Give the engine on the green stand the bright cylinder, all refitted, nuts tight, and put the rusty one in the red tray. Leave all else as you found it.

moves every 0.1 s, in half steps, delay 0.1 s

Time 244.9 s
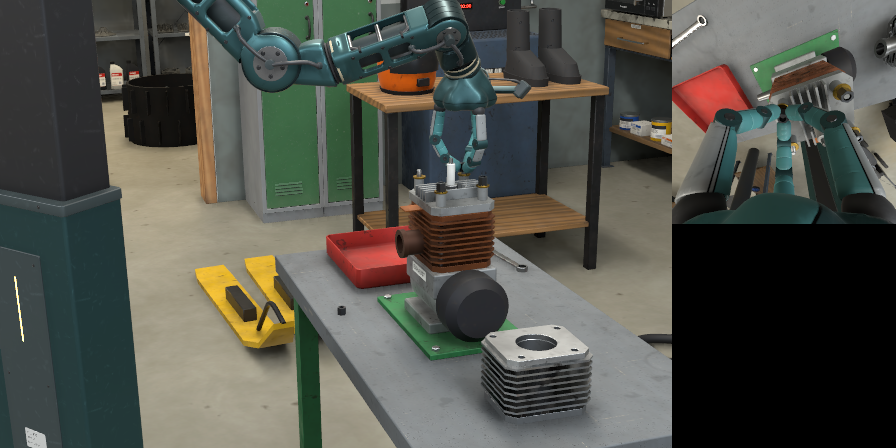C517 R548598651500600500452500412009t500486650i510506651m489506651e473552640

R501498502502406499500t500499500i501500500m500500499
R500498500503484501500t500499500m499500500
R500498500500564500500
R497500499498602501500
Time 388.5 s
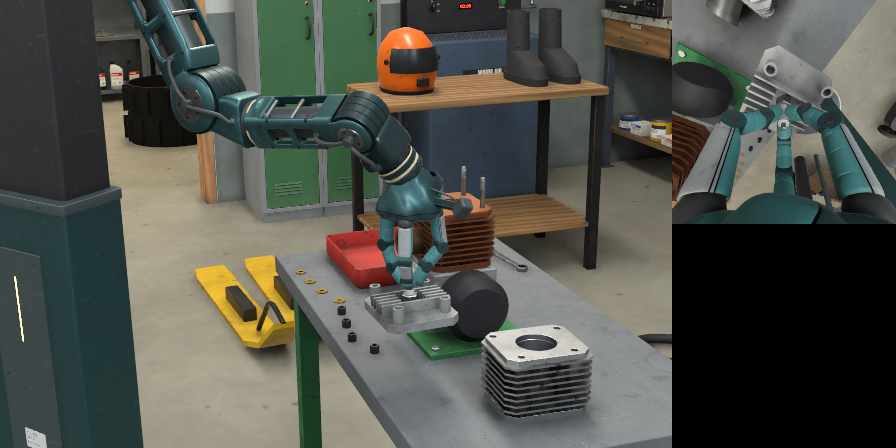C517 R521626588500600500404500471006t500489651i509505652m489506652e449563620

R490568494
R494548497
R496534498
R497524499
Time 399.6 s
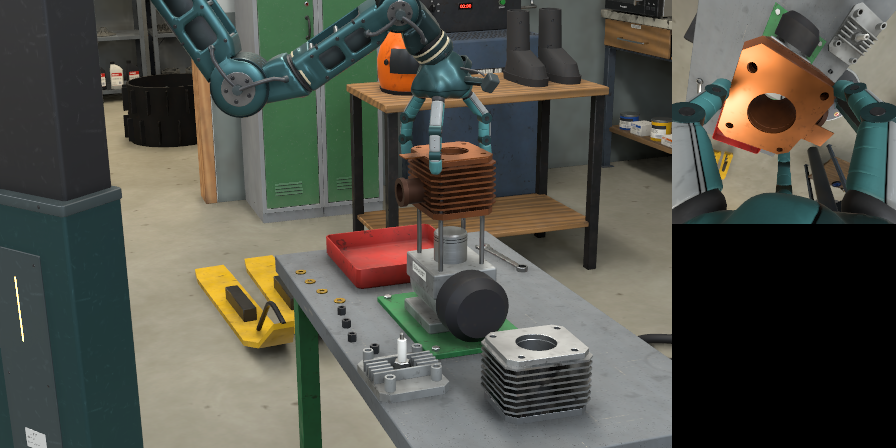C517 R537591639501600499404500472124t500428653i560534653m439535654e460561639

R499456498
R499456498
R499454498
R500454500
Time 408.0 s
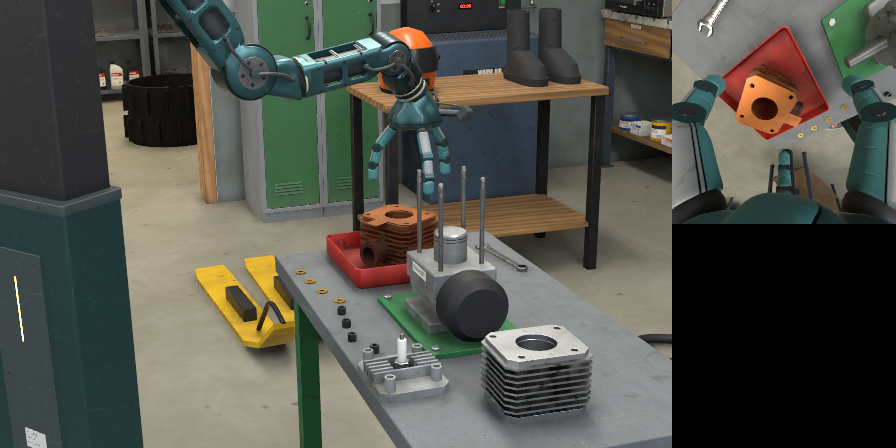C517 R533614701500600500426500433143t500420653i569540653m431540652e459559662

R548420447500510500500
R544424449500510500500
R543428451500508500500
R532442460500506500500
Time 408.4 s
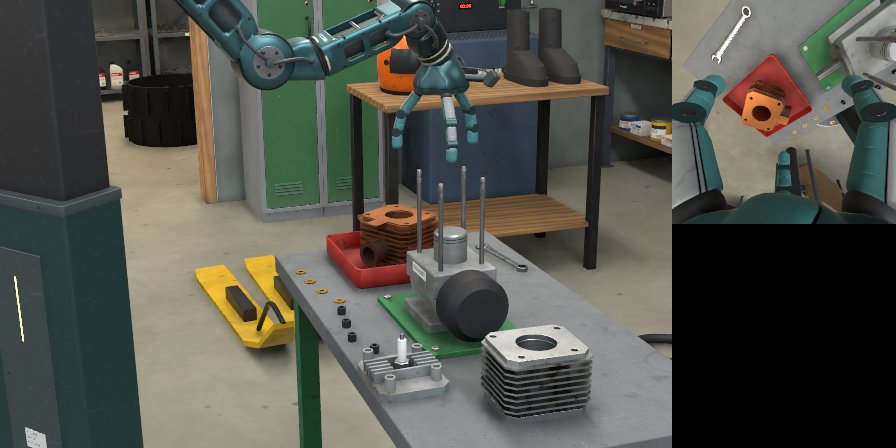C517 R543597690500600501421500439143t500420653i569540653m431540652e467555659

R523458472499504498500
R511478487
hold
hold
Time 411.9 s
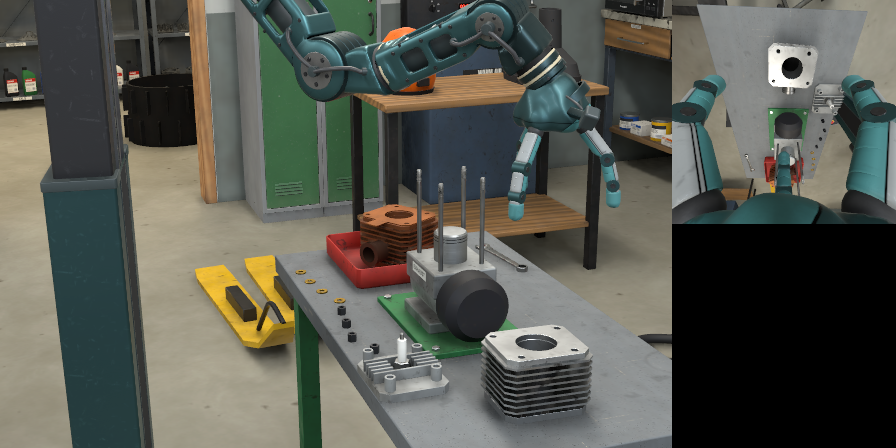C517 R566589570500600500403500523143t500420653i569540653m431540652e496551609

B505499483
R500500504 B502499493
hold
hold
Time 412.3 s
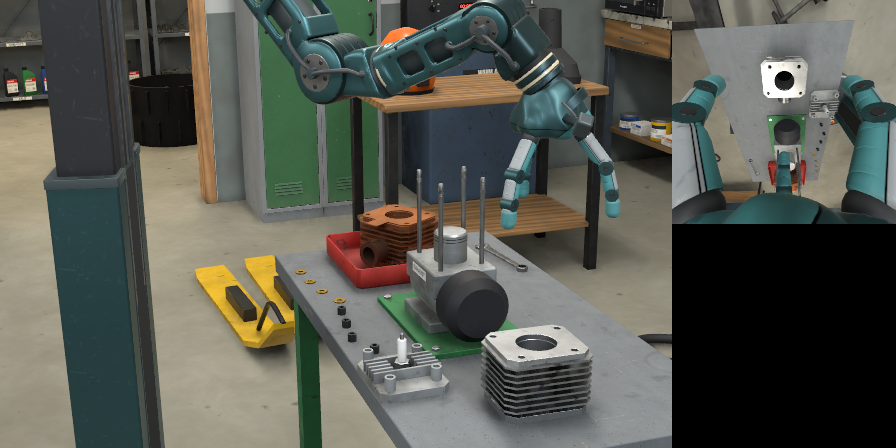C517 R564590562500600500404500529143t500420653i569540653m431540652e496551606

hold
hold
hold
B500500500
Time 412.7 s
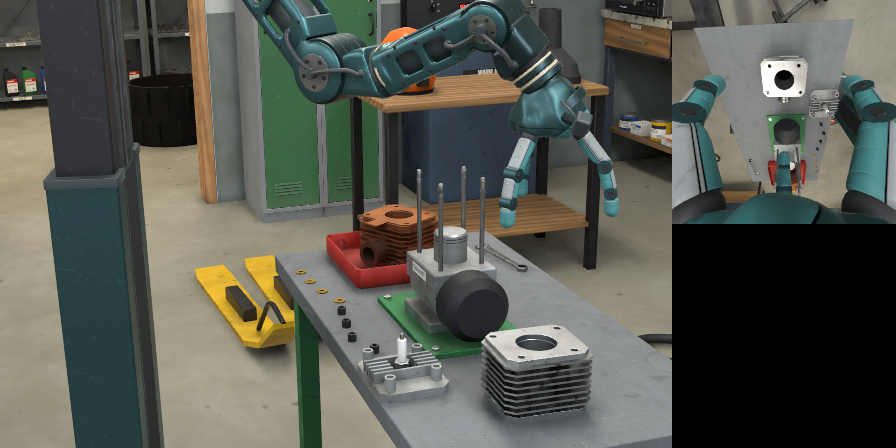C517 R563589563501600500404501528143t500420653i569540653m431540652e496551606

R500508500e500508500
R500524500e500524500
R498540501e500538500
R500548500e498544501
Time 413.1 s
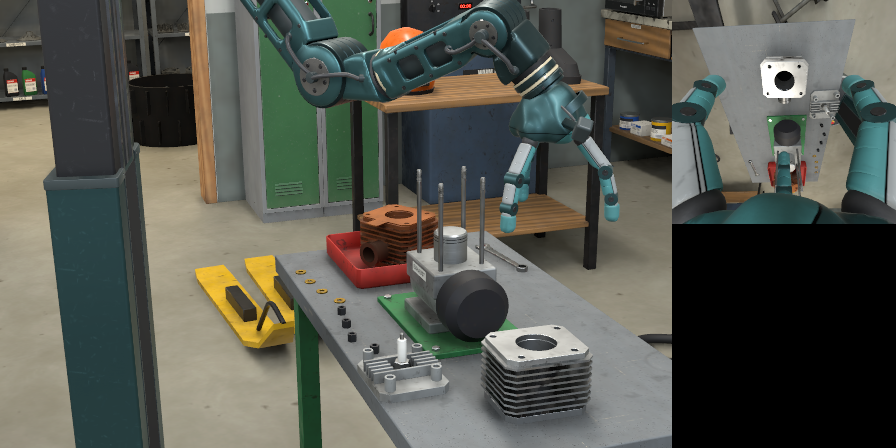C517 R563592563500600500404500528143t500420653i569540653m431540652e496553606

R502548499e498544501
R500542500e500542500
R500530500e502538499
R500514500e502524499
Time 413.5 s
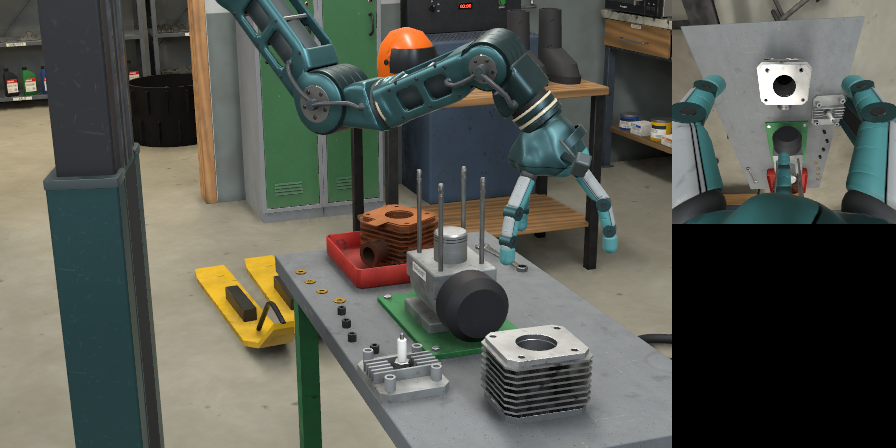C517 R563603563500600500404500528143t500420653i569540653m431540652e496563606

hold
hold
hold
hold
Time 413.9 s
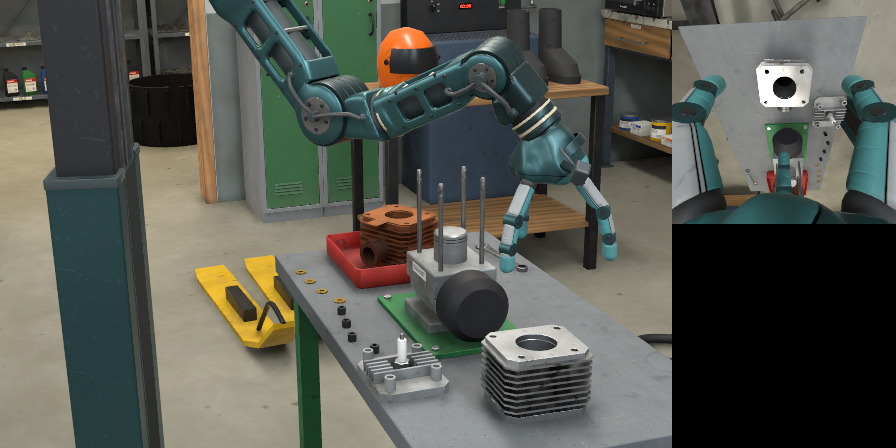C517 R564604563501600500404501528143t500420653i569540653m431540652e496566606

R500518500
R501538502
R501560502
R501574502
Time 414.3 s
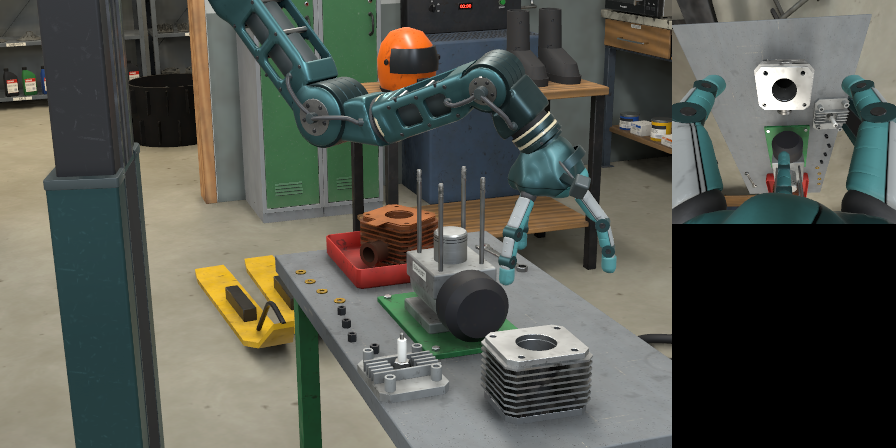C517 R564610563500600500404500528143t500420653i569540653m431540652e495567607

R501578502500500500500
R499576503
R499560503
R499542503
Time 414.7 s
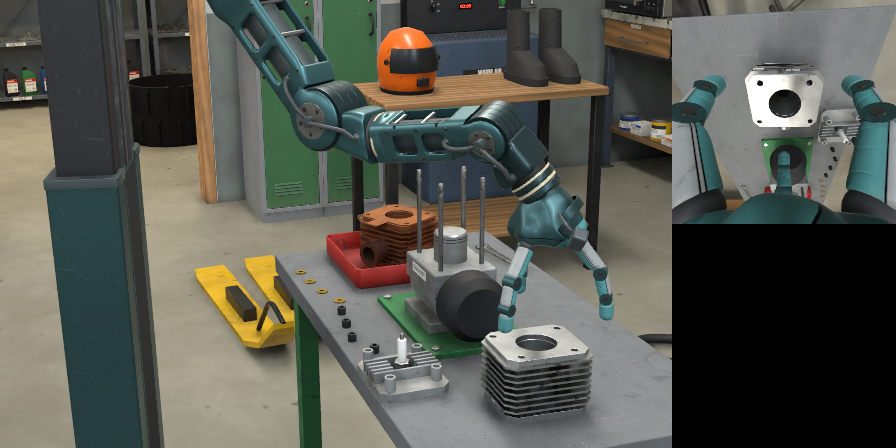C517 R563627563500600500404500528143t500420653i569540653m431540652e494568608

R500520500
hold
R500500500
hold
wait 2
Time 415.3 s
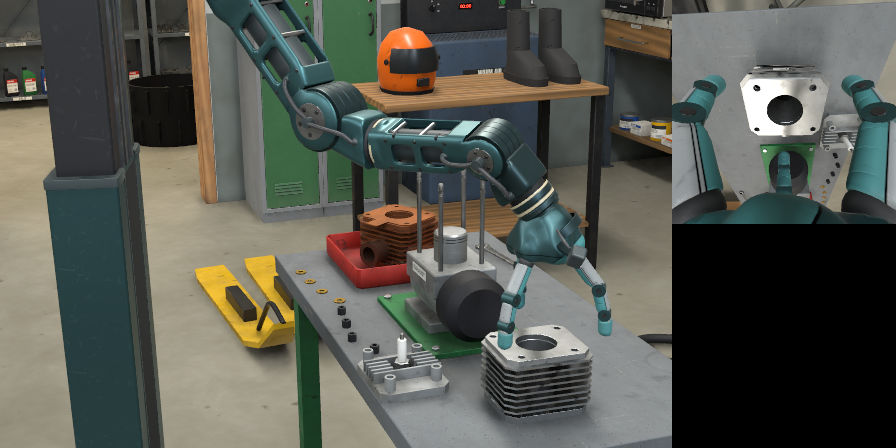C517 R564631563500600500404500528143t500420653i569540653m431540652e494568608

R500498500
hold
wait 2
R500514500
R498530501
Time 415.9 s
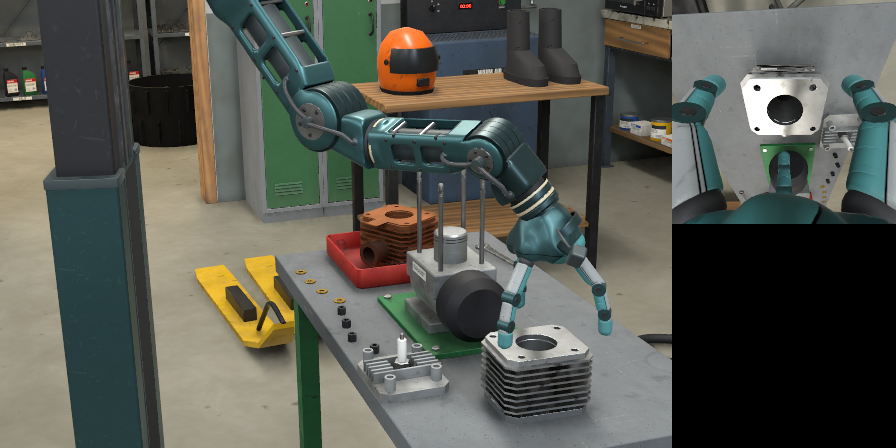C517 R564630563500600500404500528143t500420653i569540653m431540652e494568608

R497534499500498500500
R499534498
R500532500
R500526500
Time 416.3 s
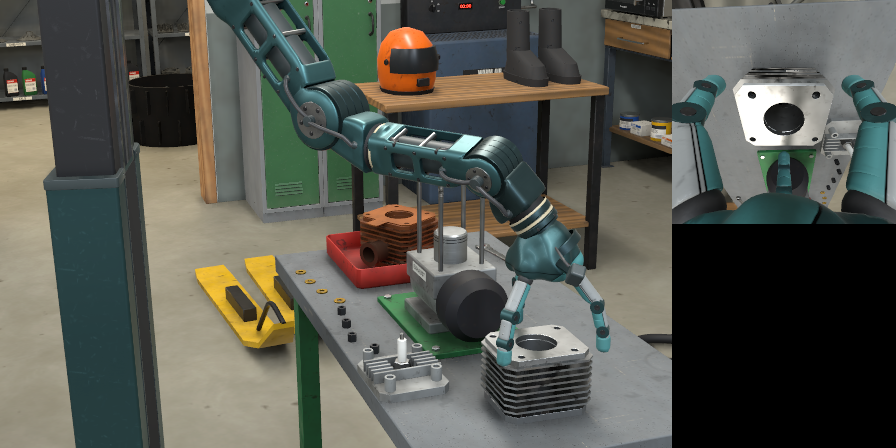C517 R563637563500600500404500528143t500420653i569540653m431540652e495568607

R500514500
R500504500
hold
Rt500503500i498499500m502499500
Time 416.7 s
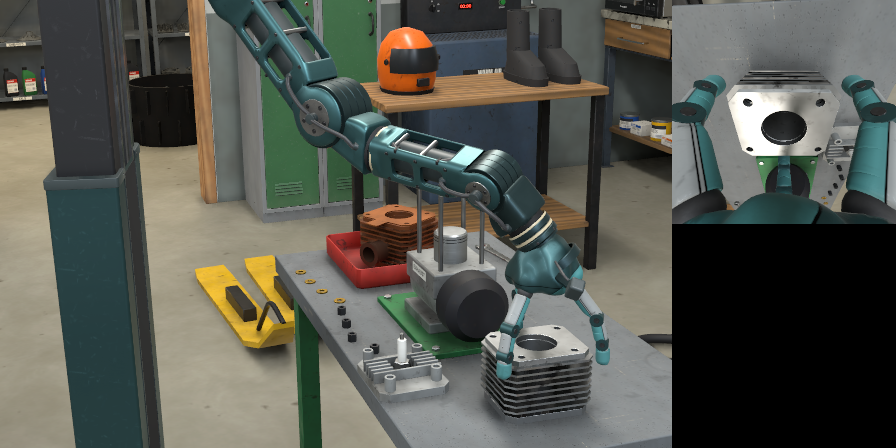C517 R563641563500600500404500528143t500420653i569540653m431540652e495567607

Rt500505500i497498500m504497500
Ri497498500
Rt500503500i497498500m504498500
Rt500502500i497498500m504498500
Rt500502500i497498500m501500500
Rt500503500i497498500
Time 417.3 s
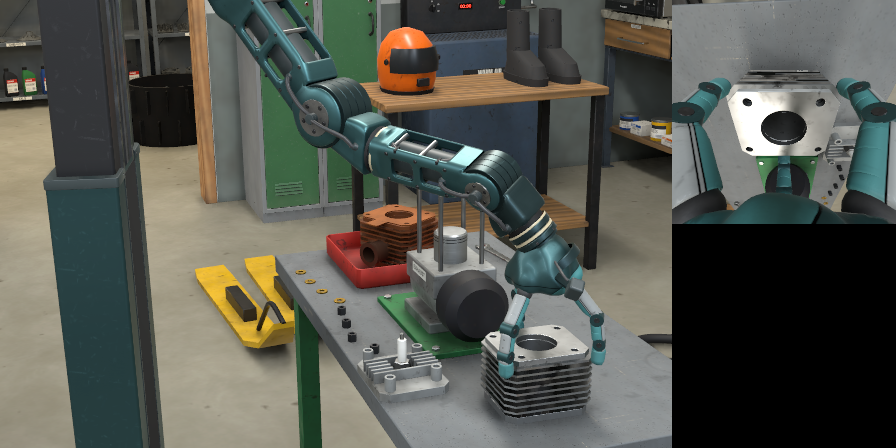C517 R563641563500600500404500528131t500426653i563537653m436537652e495567607

Rt500503500i501501500m499500500
Rt500507501i490494502m513493502
Rt500525502i465480500m537479500
Rt500543497i445468489m557467489
Rt500548495i440466485m562464484
hold
Rt500546495
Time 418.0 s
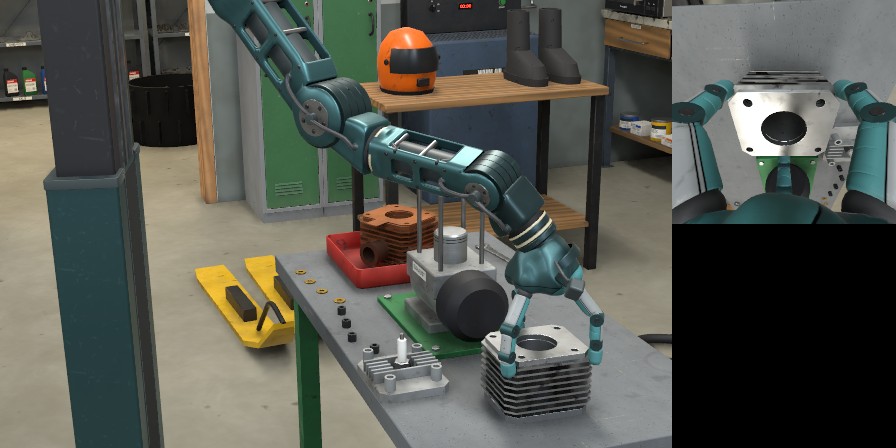C517 R563641563500600500404500528125t500430653i560535653m438536653e495567607

hold
Ri441467485
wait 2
R499490503e502488499
R499474503e502470499
R502452499e503456498
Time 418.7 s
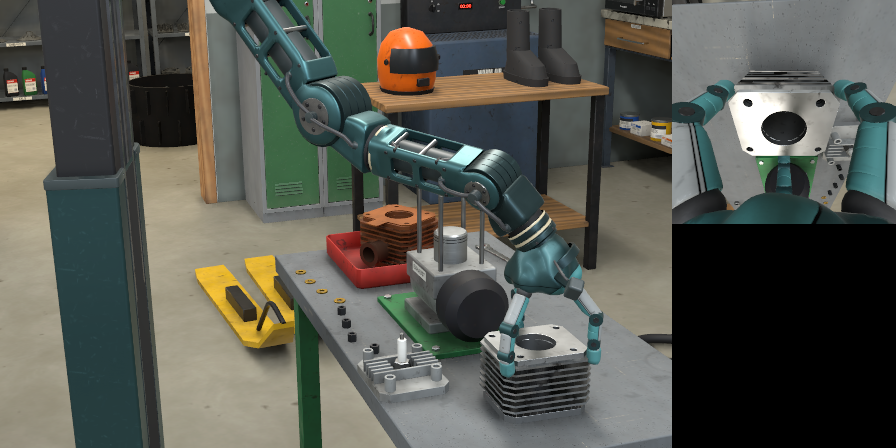C517 R563641564500600500404500528125t500430653i560535653m438536653e495566607

R504434495i441467485e503452498
R502426499i441467485e500458500
R498438501i441468485e500460500
R500456500i441468485e503458498
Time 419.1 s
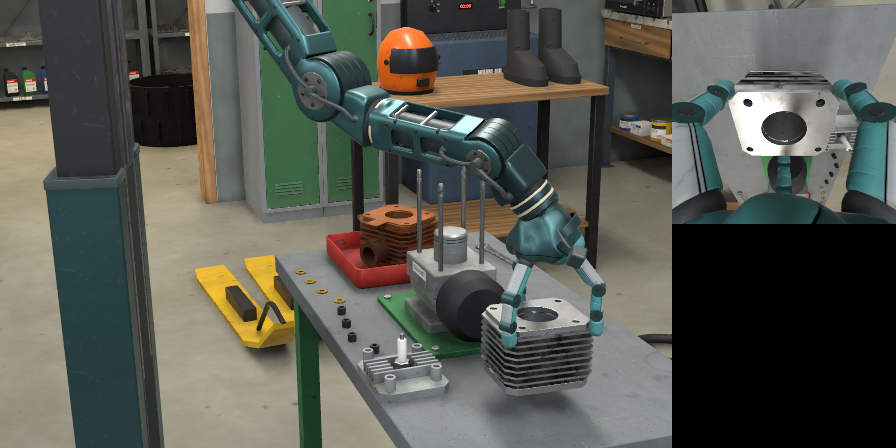C517 R563629563500600499404500528125t500430653i560535653m438536653e495557607

Ri440468485e506472494
Ri440468485
Ri440468485
R498488501i440468485
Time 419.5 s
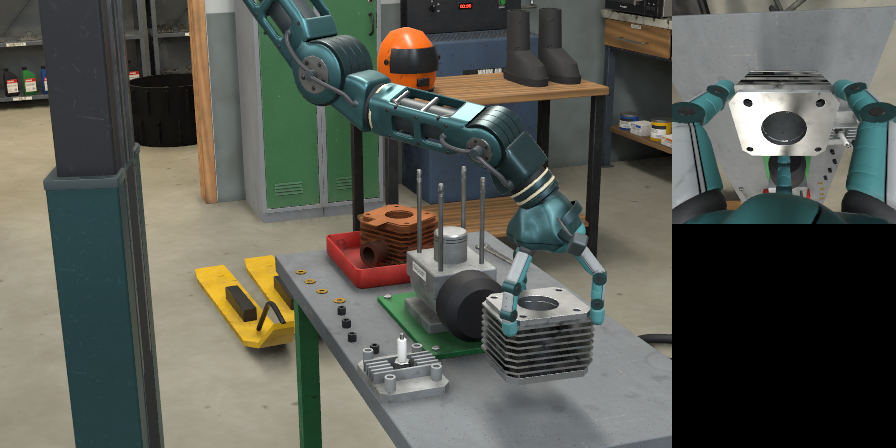C517 R563627563500600500404500528125t500430653i560535653m438536653e495552607

R497488502503500501500i440468485
R496486500i440468485
R490474492502494499500i440468485
R480458482500488500500i440469485
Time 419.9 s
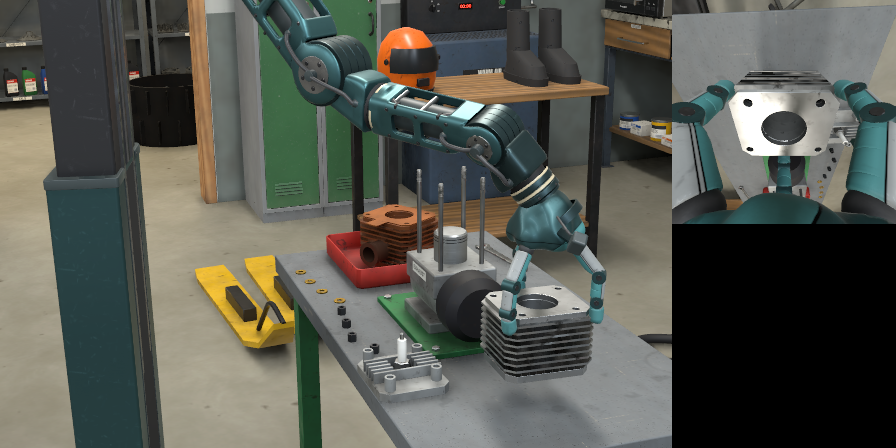C517 R563626563500600500404500527125t500430653i560535653m438536653e495552607

R465440472500482500500i440469485
R455428466502476499500i440469485
R452422466503474501500i440469485
R452418466503474501500i440469485
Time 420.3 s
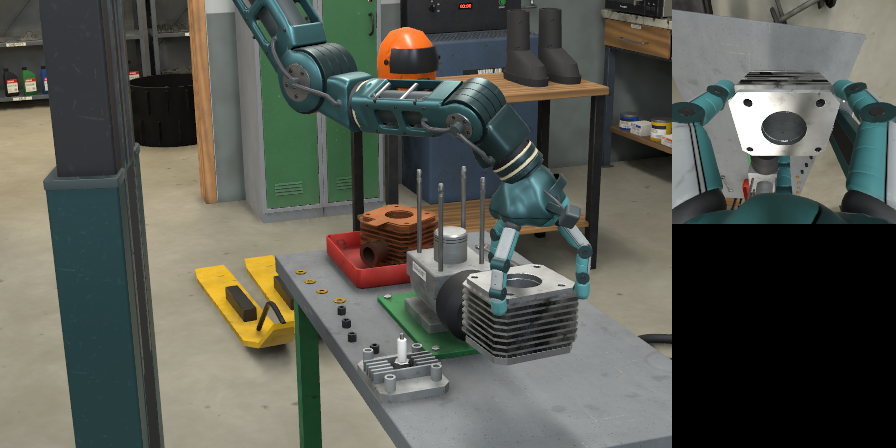C517 R555614557500600500401500512125t500430653i560535653m438536653e490554605

R450418467503474501500i440469485
R450418467500474500500i440469485
R450420469500474500500i440469485
R448420470503474501500i440470485
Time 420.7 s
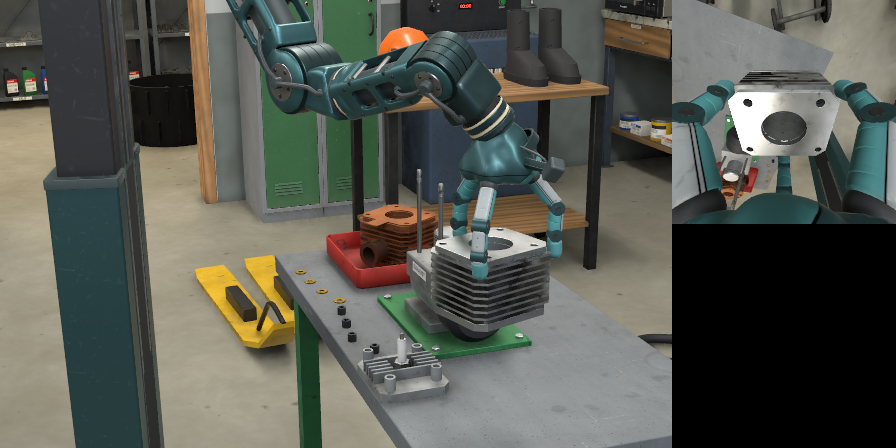C517 R545598549500600500400500492125t500430653i560535653m438536653e486553599

R448420470503476501500i439470485
R448418470501476502500i439470485
R447422473501476502500i439470485
R451426475501476502500i439470485
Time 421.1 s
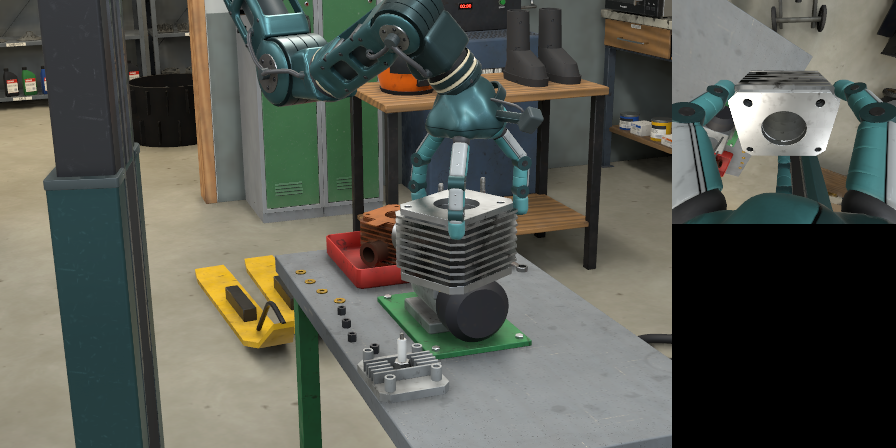C517 R534583542500600500404500473125t500430653i560535653m438536653e483549591

R461436481503480501500i439470485
R471450487504488502500i439470485
R485472495502494503500i439470485m563464484
Ri439470485
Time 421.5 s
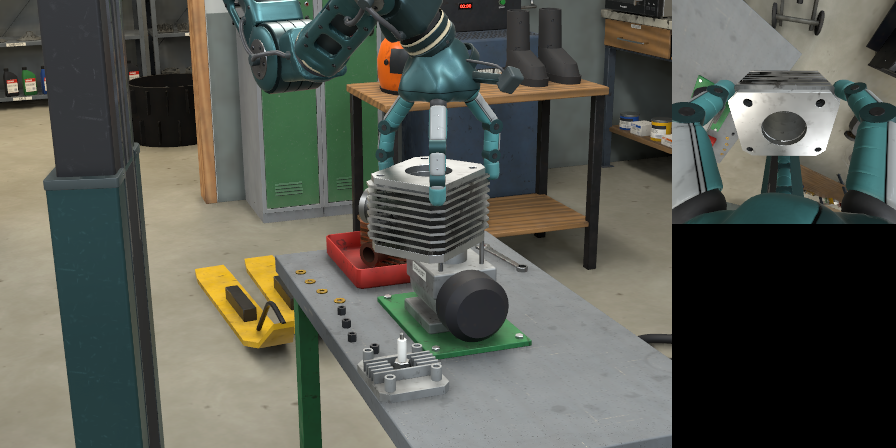C517 R526572538500600501408500460125t500430653i560535653m438536653e481543584

Ri439470485
Ri439471485
Ri439471485
Ri439471485
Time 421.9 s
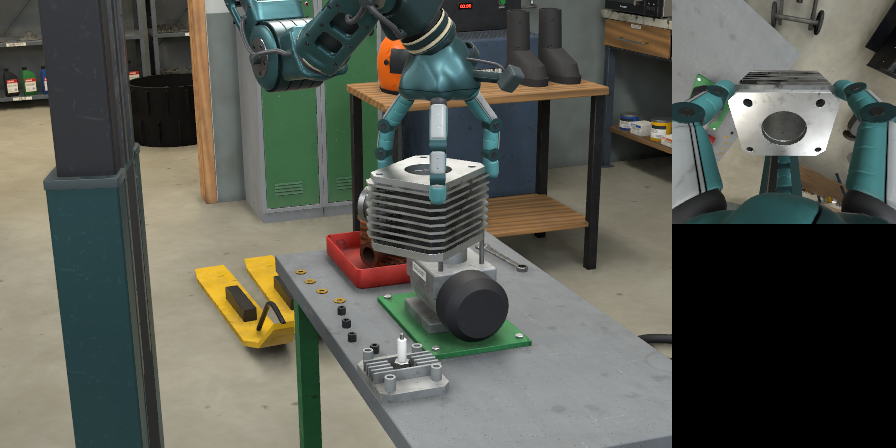C517 R526573538500600501408500460125t500430653i560535653m438536653e481543583

R495490503i439471485
R496490505i439471485
R496490505i439471485
Ri439471485
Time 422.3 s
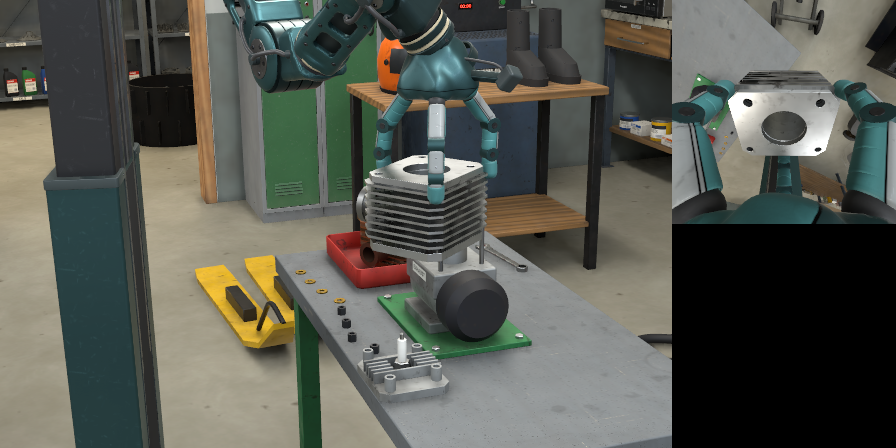C517 R526572538500600501408500460125t500430653i560535653m438536653e481543584

Ri439471485
Ri439471486
Ri439471486 B499500502
Ri439471486 B498500509
Ri439471486 B496500520
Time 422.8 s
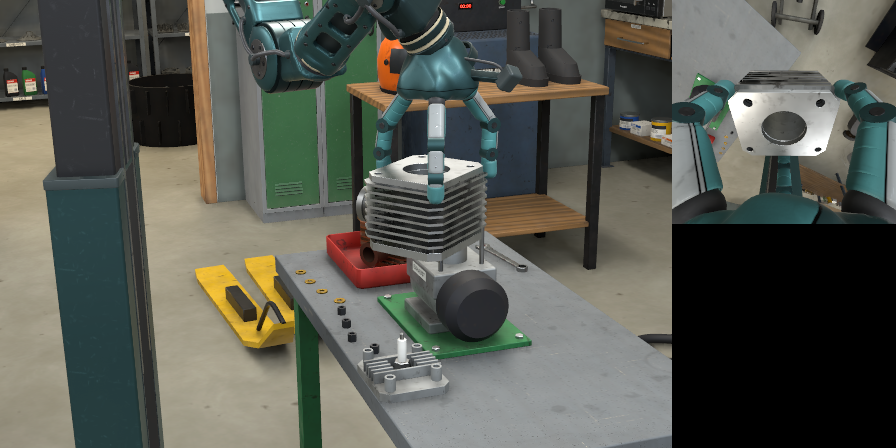C517 R526572539500600501408500460125t500430653i560535653m438536653e481543584

Rt499545495i439471486 B493500531
R499488505i439472486 B491500540
R499488505i439472486 B489500548
R499490505i439472486 B487499556
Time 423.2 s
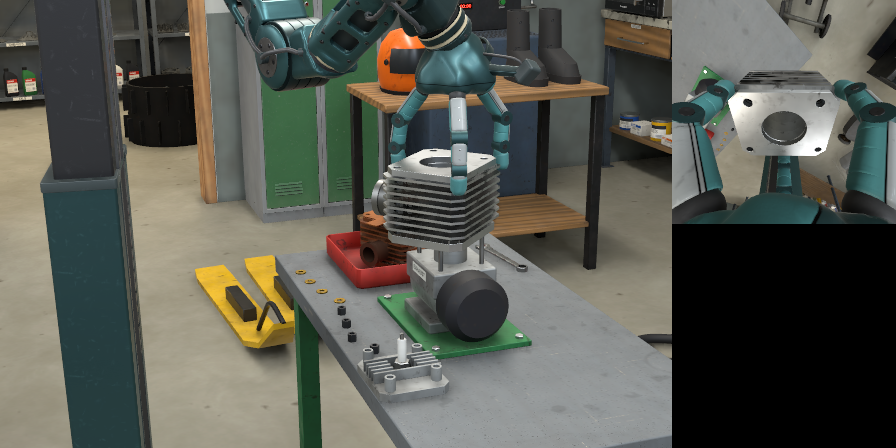C517 R533572549500600501413500451125t500430653i560535653m438536653e483543588

Rt499545495i439472486 B486499563
Rt499545495i439472486 B485499568
Rt499545495i439472486 B483499573
Rt499545495i439472486 B482499577
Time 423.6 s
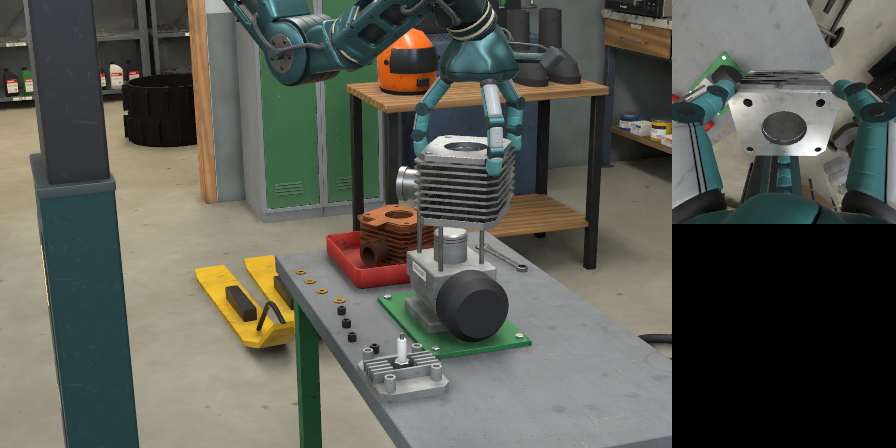C517 R543572570499600500424500434125t500430653i560535653m438536653e486543598

R497490502t499545495i439472486 B482499578
Rt499545495i439472486 B482499579
Rt499545495i439472486 B482499578
Rt499545495i439472486 B483499575
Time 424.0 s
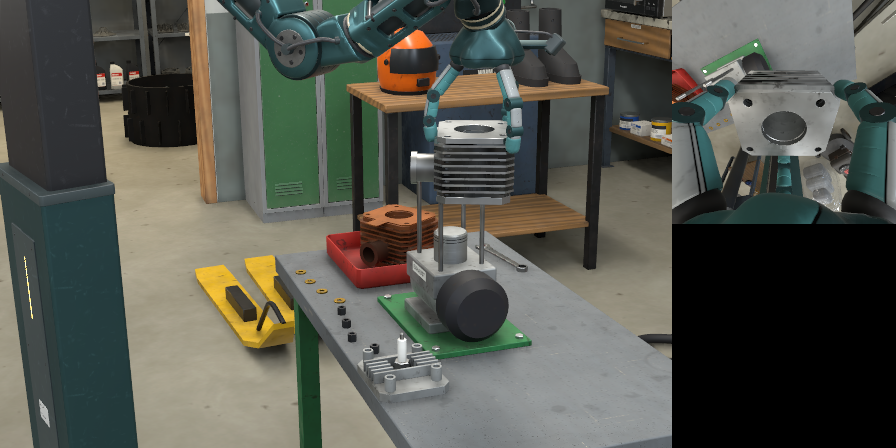C517 R548572598499600500442500418125t500430653i560535653m438536653e486543611

Rt499545495i439472486 B484499572
Rt499545495i439473486 B485499568
Rt499545495i439473486 B486499561
Rt499545495i439473486 B487499554
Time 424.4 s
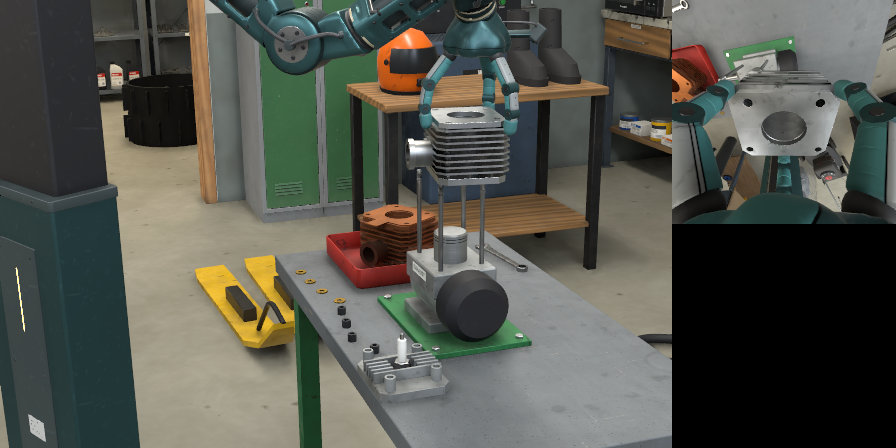C517 R547573623499600500461500408125t500430653i560535653m438536653e484543623

R496490498t499545495i439473486 B489499545
Rt499545495i439473486 B492499537
Rt499545495i439473486 B494499527
Rt499544495i439473486 B496499517
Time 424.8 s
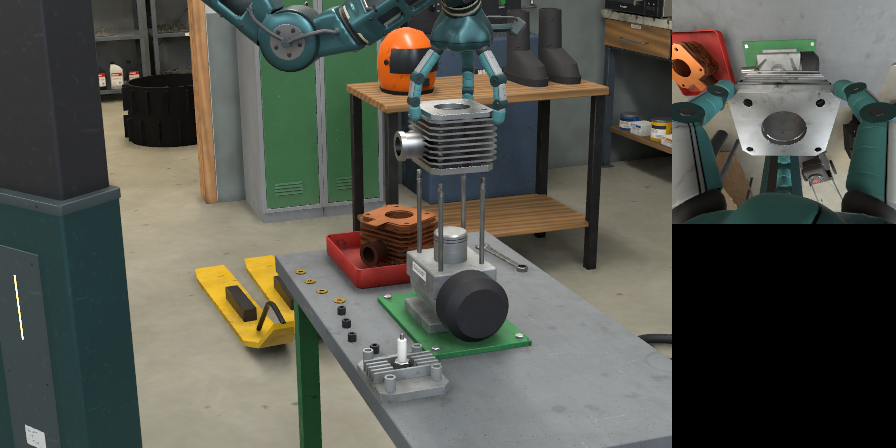C517 R544572638499600500474500403125t500430653i560535653m438536653e481543631

R499490498t499544495i439473486 B498499507
Rt499544495i439473486
Rt499544496i439473486
Rt499544496i439473486
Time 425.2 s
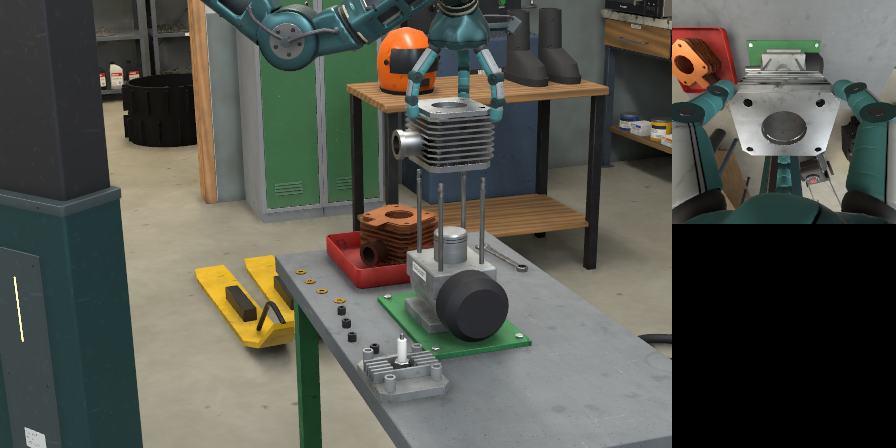C517 R544572640499600500476500403125t500430653i560535653m438536653e480543632

Rt499544496i439473487
Rt499544496i439474487
Rt499544496i439474487
Rt499544496i439474487
Rt499544496i439474487
Rt499544496i439474487
Rt499544496i440474487 B500500500
R498498501t499544496i440474487
R500506504t499544496i440474487
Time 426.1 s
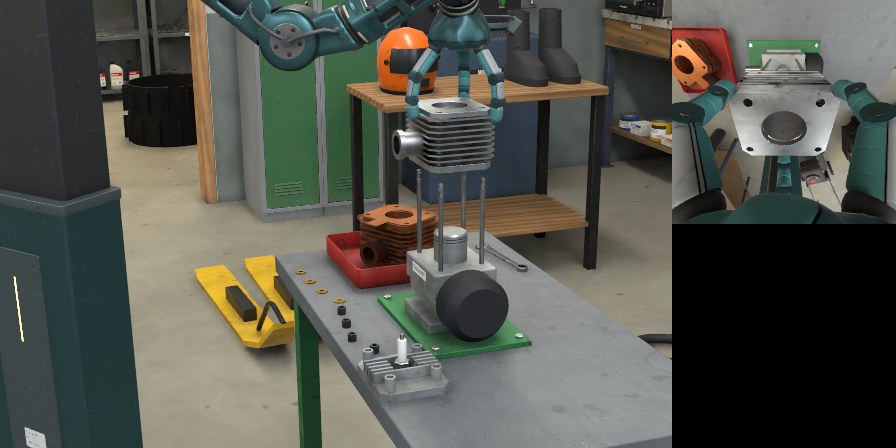C517 R544572640499600500476500403125t500430653i560535653m438536653e480543632

R500508504t499544496i439474487
R502506503t499544496i440474487
R498504501t499544496i440474487
R498502501t499544496i440474487
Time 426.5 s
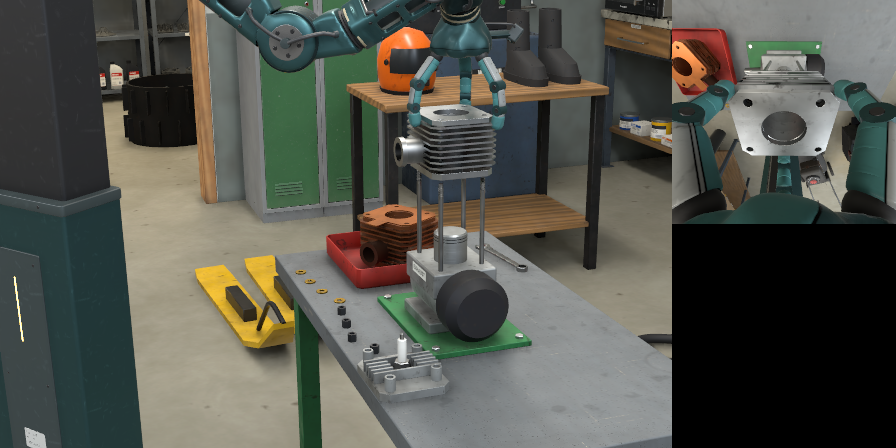C517 R545576640499600500476500403125t500430653i560535653m438536653e480543632

R497502499t499544496i440474487
R496500500t499544496i440475487
R496498500t499544496i440475487
Rt499544496i440475487
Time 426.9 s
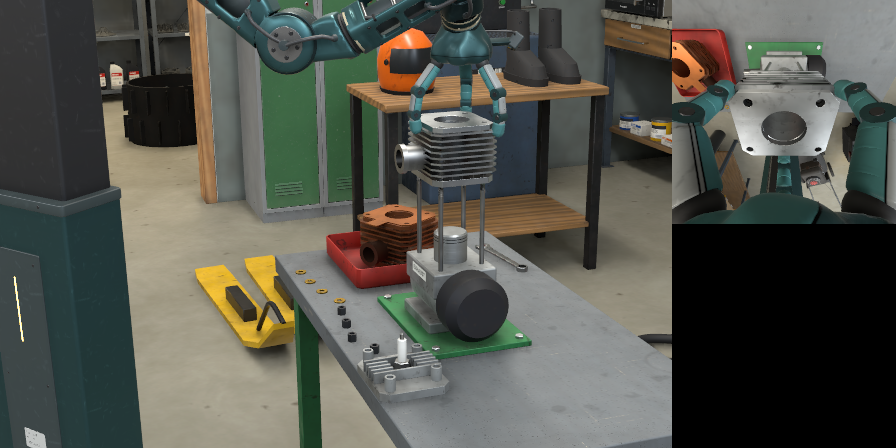C517 R545578641499600500476500403125t500430653i560535653m438536653e479544633

Rt499544496i440475487
Rt499544496i440475487
R497492499t499544496i440475487
R497504499t499544496i440475487m563464484
R497520499t499543496i440475487m563464484
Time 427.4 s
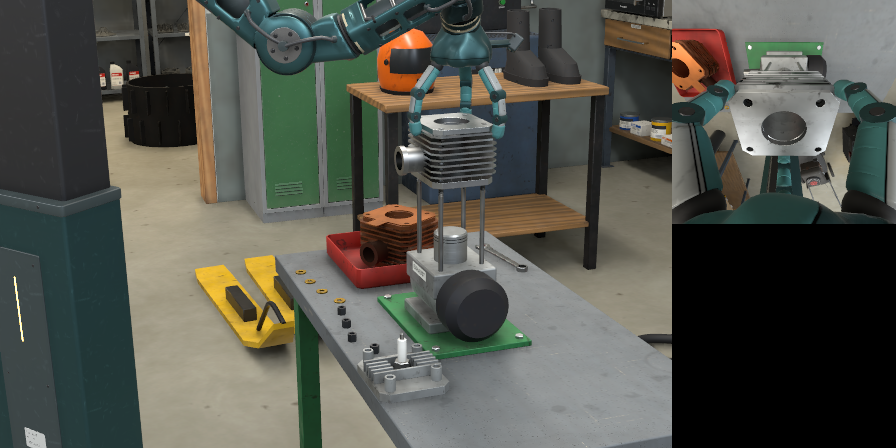C517 R545579641499600500476500403125t500430653i560535653m438536653e479544633

R497530499t499543496i440475487
R497534499t499543496i440475487
R497534499t499543496i440475487
R497536499t499543496i440475487
